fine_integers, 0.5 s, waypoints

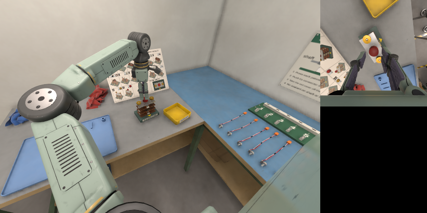R 723 -245 954, 0 0 -100, -88 47 0, 42. Base. Camera 229 -44 1318, 65 -39 -65, -52 -86 0
72305,-24450,95448,-16117,26953,7,4220,0,0,0

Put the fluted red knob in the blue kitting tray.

72316,-24541,93230,-16096,26964,-18,4217,-6,3,-1
